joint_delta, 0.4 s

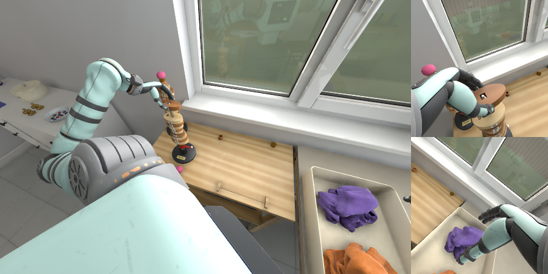R joints 50 72 -40 116 99 -70 45, 461 -198 304, -10 18 -98, 87 50 0, 77, tips 12 -5 105, 18 84 105, 4 84 105. L joints -39 46 70 130 117 -94 64, 225 496 357, 27 -43 -86, -84 -54 0, 36, tips 13 -15 105, 17 -63 106, 3 -63 105. Torso joints 314. Base. Head 51 49. Camera 70 61 678, 37 51 -78, 77 -63 -4

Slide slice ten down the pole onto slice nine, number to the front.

Rt500500500i500501500m500500500 L513466469502468507472486t502478495i499515497m500508498 B500500500
